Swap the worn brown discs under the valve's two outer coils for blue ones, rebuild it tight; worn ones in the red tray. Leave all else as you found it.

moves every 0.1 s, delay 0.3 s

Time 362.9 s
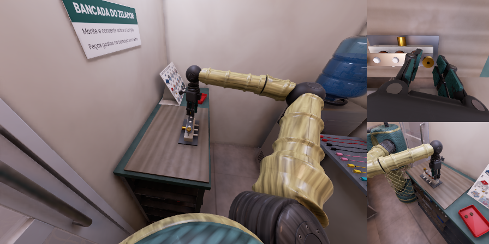C539 R513609412500600500534500594037e622559361 E466538

R500500500501447500500
R500500499500447500500
R500500499500448500500e501504500
R499499499500447500500
R500499500500448500500
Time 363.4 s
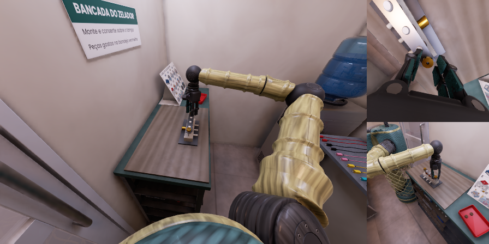C539 R513610412500600500441500581037e622560361 E466538

R500499500501447500500
R499500499501447500500e500505501
R499500499501447500500
R500500500500448500500
R500499500500455500500
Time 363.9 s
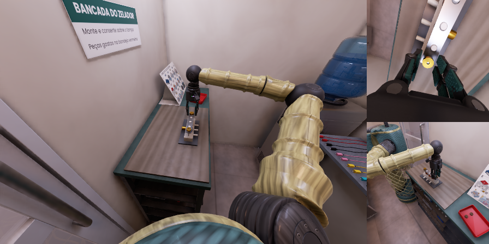C539 R513609412500600500400500496037e622560361 E466538

R499499499500464500500
R499499499500478500500
hold
hold
R500500499500500500475
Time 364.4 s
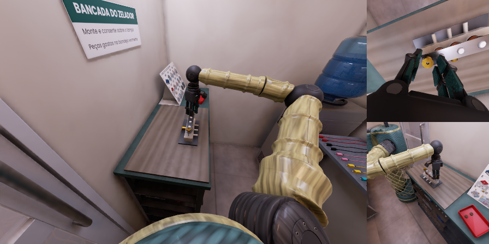C539 R513609412500600500434500425037e622561361 E466538

hold
hold
hold
hold
hold
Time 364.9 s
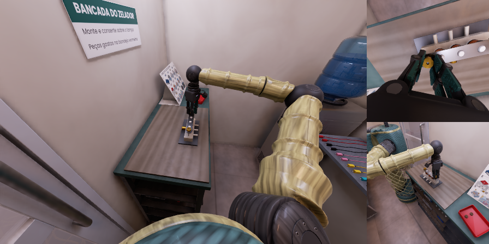C539 R513609412500600500436500423022e622561361 E466538

R499499499500512500500
R499499499500525500500
R499499499500537500500e500500500
R499500499500545500500
R499500499500549500500
R500500499500551500500e500500500
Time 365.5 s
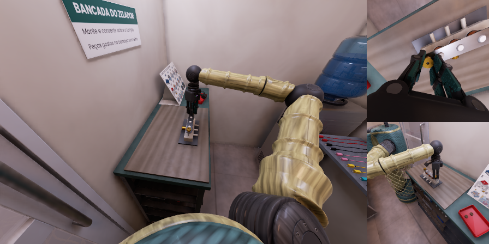C539 R513609412500600500419500441022e622561361 E466538

R500500499499551500500
R500500499499551500500
R499500499500551500500
R499500499500550500500e500501500
R500500499499550500500
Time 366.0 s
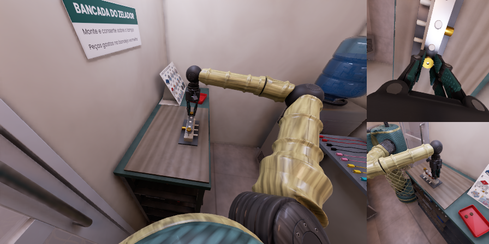C539 R513610412500600500404500529022e622561361 E466538

R500500499499551500500
R500500499500550500500
R500500499500550500500e500500500
R500500499499551500500
R500500499499551500500
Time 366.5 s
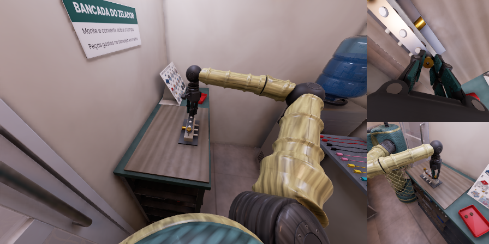C539 R513609412500600500466500594022e622560361 E466538

R500500499499551500500
R499500499499550500500e499501501
R500500499499550500500
R500500499499550500500
R500500499499551500500
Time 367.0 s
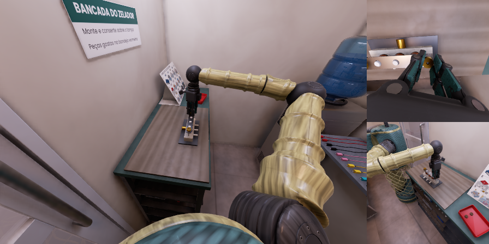C539 R513609412500600500557500582022e622558360 E466538

R500500499499551500500
R499500499499551500500e500500500
R499500499500551500500
R500500499500551500500
R500500499499551500500
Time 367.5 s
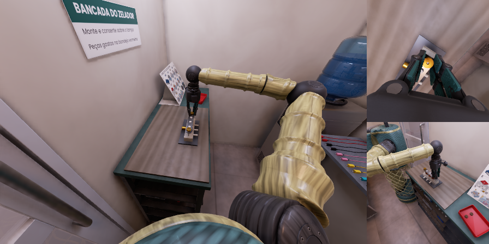C539 R513610412500600500600500503022e622557360 E466538

R500500499499551500500e501501500
R499500499500551500500
R499500499500551500500
R499500499500551500500
R499500499500546500500
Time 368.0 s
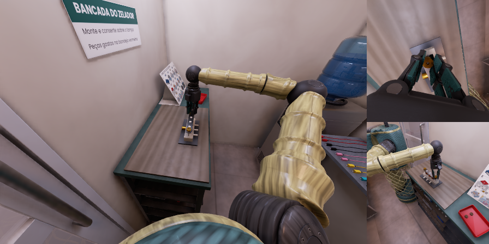C539 R513610412500600500562500421022e622557360 E466538

R500500499500538501500e501501499
R500499499500525501500
R499499499500512500500
R499499499500503500515
hold
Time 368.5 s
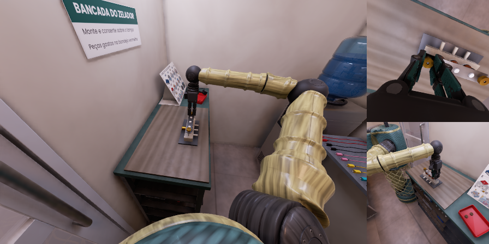C539 R513610412500600500485500401022e622556360 E466538

hold
hold
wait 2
R500500500500490500500
R500500500500477500500
R500500499500464500500e500504501
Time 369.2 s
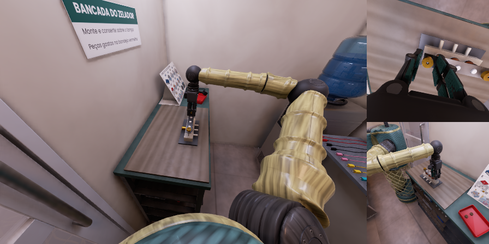C539 R513610412500600500480500402037e622556360 E466538

R499499499500454500500
R499500499500449500500
R499499500501449500500
R500499499501448500500e501504500
R500499499500448500500
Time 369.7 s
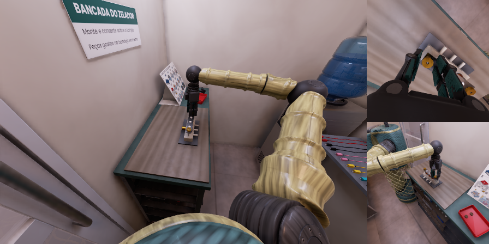C539 R513610412500600500529500404037e622557360 E466538

R500500500500448499500
R499500500501449499500e500503501
R499500499501448500500
R500500499500448500500
R500499500500448500500
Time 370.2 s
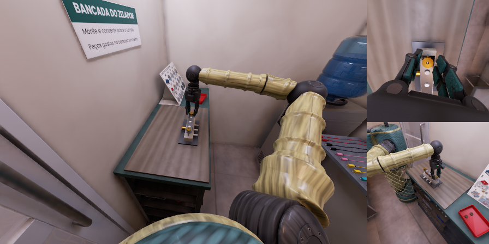C539 R513610412500600500595500468037e622557360 E466538

R499499500500451500500
R499499499500459500500e500504501
R499499499501470500500
R500500499500484500500
hold
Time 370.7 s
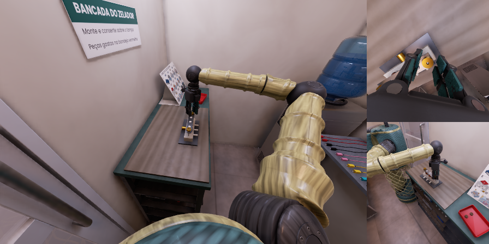C539 R513610412500600500581500558037e622558360 E466538

hold
R499499500501500500475
hold
hold
hold
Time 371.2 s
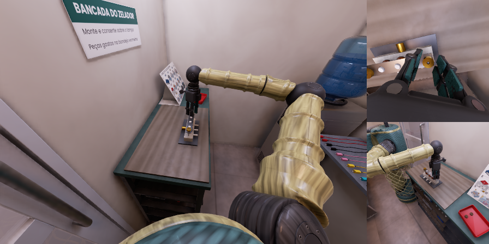C539 R513610412500600500561500579037e622559361 E466538

hold
hold
R500500499499511500500
R500500499499523500500
R499500499500536500500
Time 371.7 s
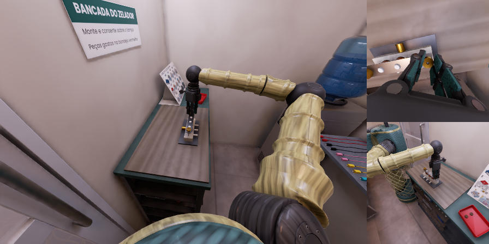C539 R513610412500600501561500579022e622559361 E466538

R499500499500546500500
R499500499500550500500e500500500
R500500499499551500500
R500500499499552500500
R499500499499551500500
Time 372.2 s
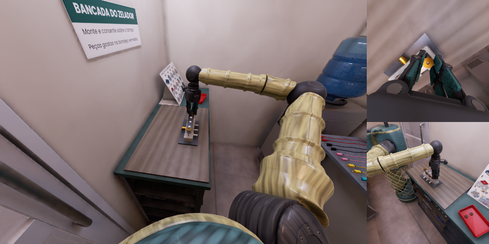C539 R513610412500600501595500531022e622558360 E466538

R499500499500552500500e500500500
R499500499500551500500
R500500499499551500500
R500500499499552500500e500499500
R499500499500552500500
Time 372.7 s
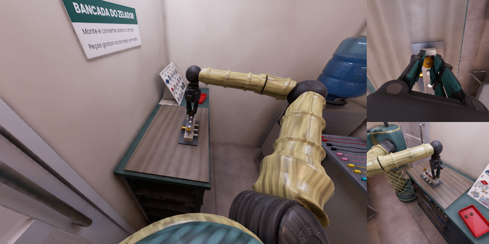C539 R513610412500600500581500441022e622557360 E466538

R499500499500550500500
R499500499500541500500
R499500499500530500500e501502500
R499500499500517500500
hold
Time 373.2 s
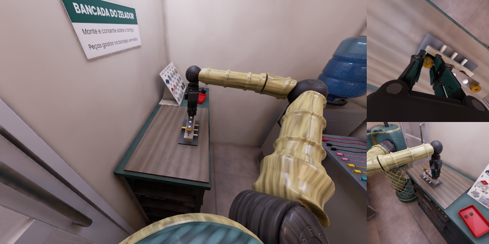C539 R513610412500600500501500400022e622556360 E466538

hold
hold
R499500499500500500515
hold
hold
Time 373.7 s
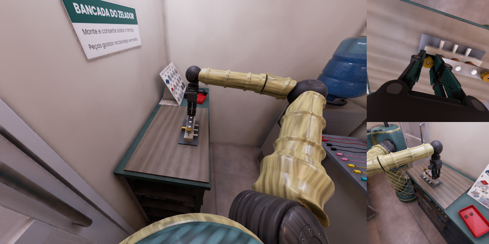C539 R513610412500600500481500402022e622556360 E466538

hold
R500495499500497500500
R500487497500492500500
R499484494500481500500
R498488489500466500500
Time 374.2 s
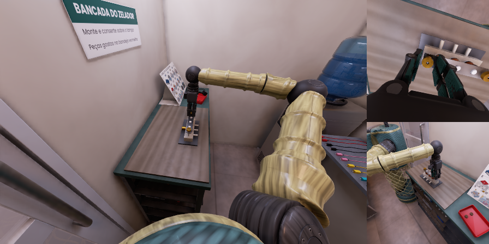C539 R513610412500600500481500402037e622556360 E466538

R497494486500455500509
R497498485500450500500e503506499
R497499485500449500500
R497500484500449500500
R497499485500449500500
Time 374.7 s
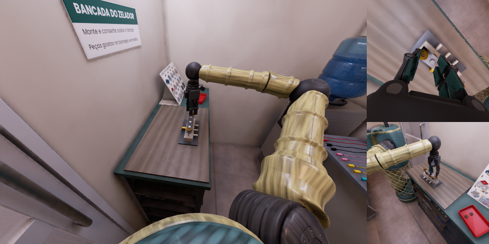C539 R512605408500600500536500407046e623555359 E466538

R497499484500449500500
R497499485500449500500
R497499485500449500500e502506500
R497500485500448500500
R498501485500449500500
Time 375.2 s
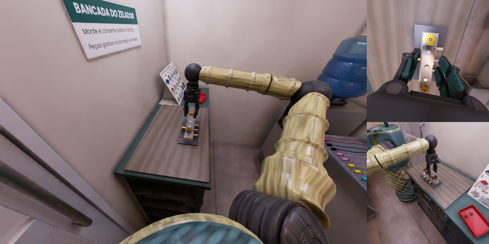C539 R511604400500600500597500475046e624557359 E466538

R498499484500449500500
R497499484500449500500
R497499485501450500500
R497500485500449500500e501504500
R497500485500449500500e499504501
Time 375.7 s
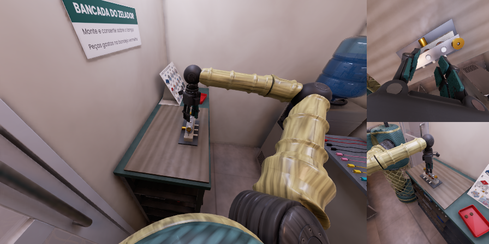C539 R510604392500600500576500565046e625559358 E466538

R497500485500450500500e501502500
R497499485500450500500e501501500
R497499484500449500500e501502500
R498499485500449500500e500502500
R498499485500449500500
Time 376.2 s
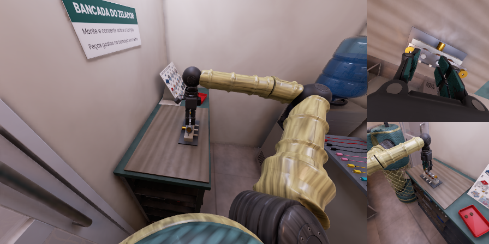C539 R508604384500600500492500600046e626560358 E466538

R497499486500452500500
R497500486501455500500
R497500488500464500500
R498499491500477500500
R499499495500489500500
